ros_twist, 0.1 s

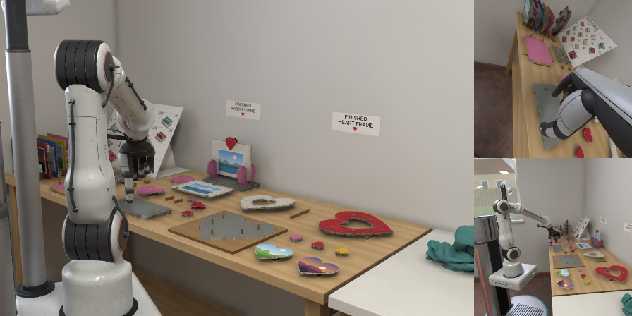R 246 460 852, 0 2 -100, 23 97 2, 53, tips 22 15 177, 22 118 178, 9 62 106, -14 57 94, -30 56 84. Base. Camera -134 -1130 1310, 41 89 -21, 91 -42 1

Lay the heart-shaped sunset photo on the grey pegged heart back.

twist: {linear: {x: 0.143, y: -0.187, z: -0.001}, angular: {x: 0.01, y: 0.00, z: -0.07}}
gripper: {position: 0.054}
thumb: {thumb_x: 0.000, thumb_y: 0.000, thumb_z: 0.000}
index: {index_x: 0.000, index_y: 0.000, index_z: 0.000}
middle: {middle_x: 0.000, middle_y: 0.000, middle_z: 0.000}
ring: {ring_x: 0.000, ring_y: 0.000, ring_z: 0.000}
little: {little_x: 0.000, little_y: 0.000, little_z: 0.000}
cmd_vel: {linear: {x: 0.000, y: 0.000}, angular: {z: 0.00}}
